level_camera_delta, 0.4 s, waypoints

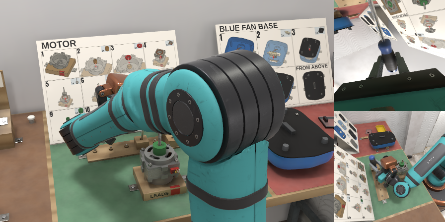R -44 496 973, 67 -11 73, -74 -1 68, 33. Camera 655, 1 49 87, 100 -2 0

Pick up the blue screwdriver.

R504506503496500504468
